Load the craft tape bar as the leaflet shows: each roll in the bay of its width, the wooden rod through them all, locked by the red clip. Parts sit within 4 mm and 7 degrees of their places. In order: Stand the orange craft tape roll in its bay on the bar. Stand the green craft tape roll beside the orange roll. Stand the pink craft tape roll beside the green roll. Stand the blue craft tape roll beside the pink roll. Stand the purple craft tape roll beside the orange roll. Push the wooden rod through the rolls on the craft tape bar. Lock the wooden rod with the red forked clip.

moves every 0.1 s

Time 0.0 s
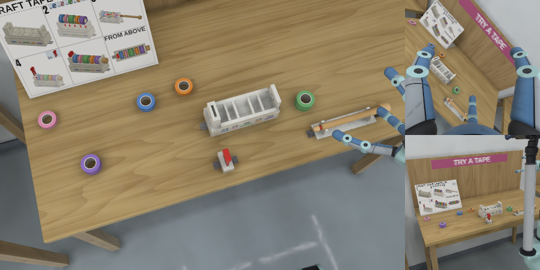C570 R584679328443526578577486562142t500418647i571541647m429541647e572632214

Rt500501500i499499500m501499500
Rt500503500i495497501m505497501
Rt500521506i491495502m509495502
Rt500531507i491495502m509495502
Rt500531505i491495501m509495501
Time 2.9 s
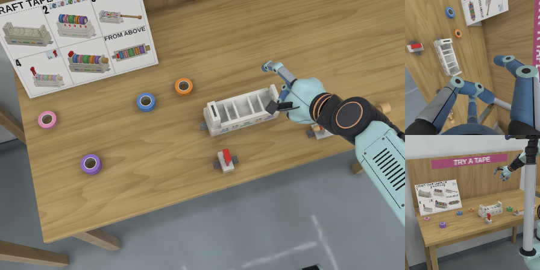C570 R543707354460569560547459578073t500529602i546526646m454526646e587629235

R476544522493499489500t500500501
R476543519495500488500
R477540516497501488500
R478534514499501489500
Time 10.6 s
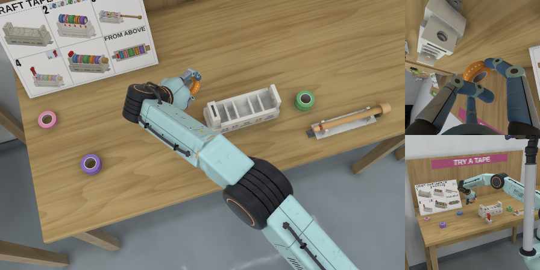C570 R498761379546573550442482579051t500528603i532515648m466515648e529690289

R519491498491491486500
R520491498491491486500
R519493498490491487500
R520494499490491487500
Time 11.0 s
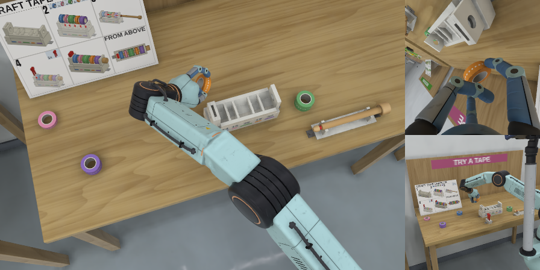C570 R506757378553570547430506571052t500529603i532515648m466515648e531686290

R520497499489491487500
R520498499489492487500
R520498499489492487500
R519498499488492488500
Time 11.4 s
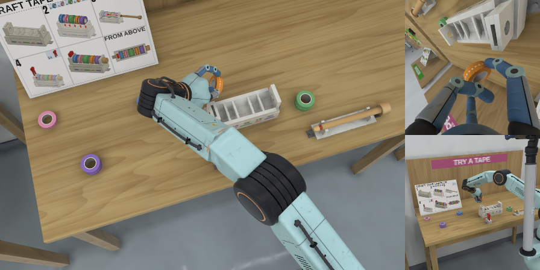C570 R515756378561567543425531558051t500528603i532515648m466515648e534684291

R519498499488492488500
R519498499488492488500
R519499499487493488500
R518499500487493489500
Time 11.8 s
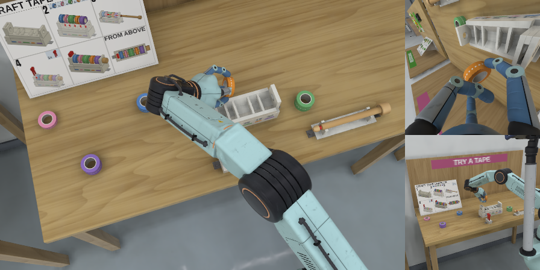C570 R524755377567563539426554540052t500529603i532515648m466515648e536684292

R518499500486493489500
R519499500486494489500
R518499500486494490500
R518499500485493490500
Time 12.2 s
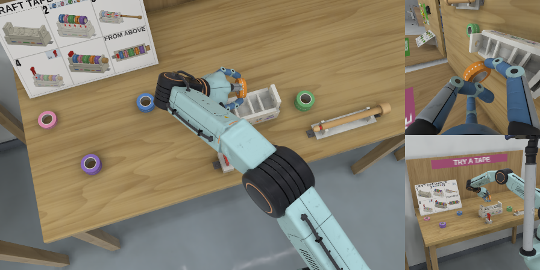C570 R532754377573560533433572519051t500528603i532515648m466515648e538684294

R518499500485494490500
R518501500485494491500
R517502500485494492500
R516507500487495492500
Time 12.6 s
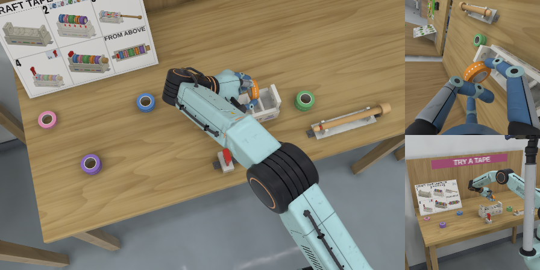C570 R540755376578556527443582495051t500528603i532515648m466515648e540685296

R513511500489497494500
R507508500494498497500
R502503500498499499500
R500500500
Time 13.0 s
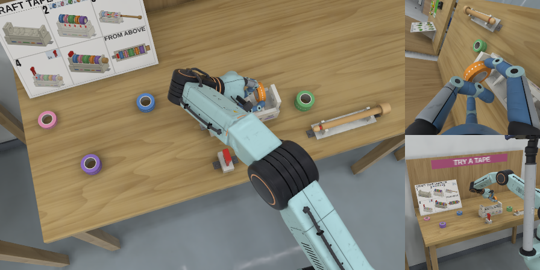C570 R544758376581554524448584485052t500529603i532515648m466515648e540687298

hold
R500501500
R500506500
R500512500501499501500
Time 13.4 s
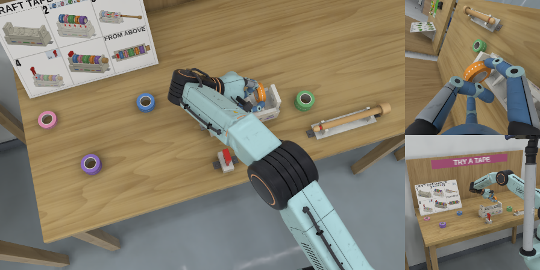C570 R544759376581554523448584485051t500528603i532515648m466515648e540688298

R500516500
R500518499501499501500
R500518500
R500517500500500501500
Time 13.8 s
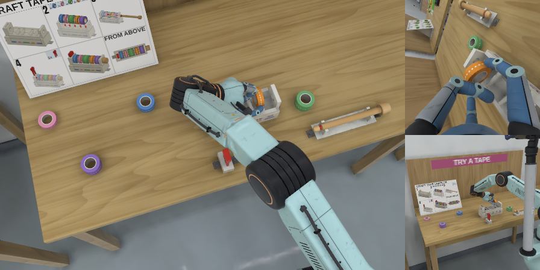C570 R544766376580555525447583485052t500529603i532515648m466515648e540691299

R500516500
R500515500
R500512500
R500509500
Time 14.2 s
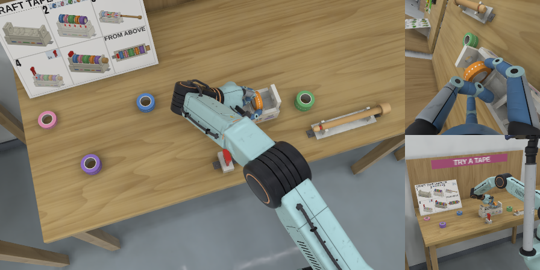C570 R544773376579556525446583485051t500528603i532515648m466515648e539694300

R500506500
hold
hold
hold
Ri510506500m490506500
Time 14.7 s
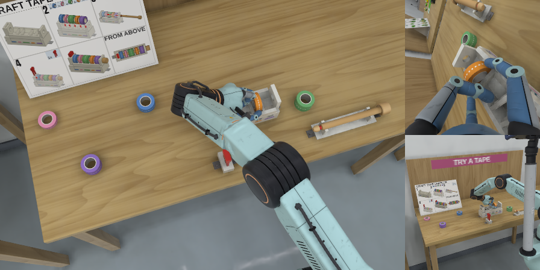C570 R544774376579556525446583485051t500528603i532515648m466515648e539695300

Ri517510500m482510500
Ri519511500m480511500
Ri518512499m482511499
Ri510508498m494506498
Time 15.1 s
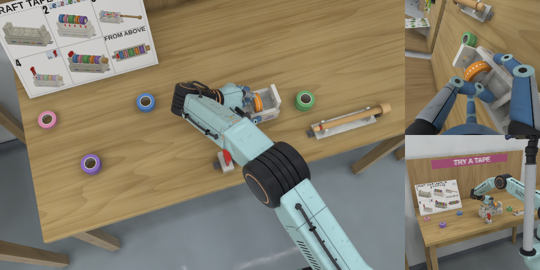C570 R544774376579556525446583485079t500529603i550525649m448525649e539695300

Ri499502499m504501499
Ri493498499m508499499
Rm507499500
Rm505499500
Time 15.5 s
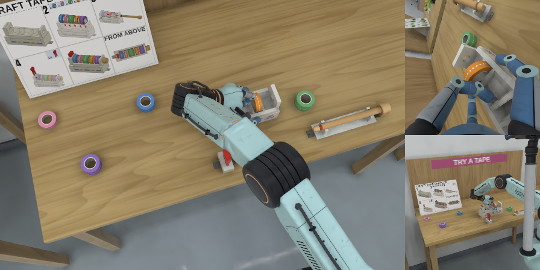C570 R544774376579556525446583485076t500528603i548527647m452527647e539695300

Ri498499500m504499500
Rm505499499
Rm507499498
R500497499i499500500m507499498
R501483499i498500500m508499498
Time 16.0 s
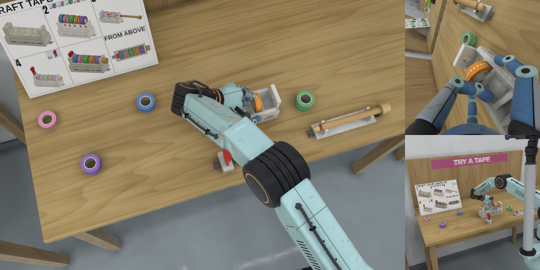C570 R544773376579556525446583485072t500529603i546526647m457525646e539695300

R501469499502501501500m507500499
R503471498508503504500i499500500m499500501
R505480497513504506500m495501502
R506485497515505508500
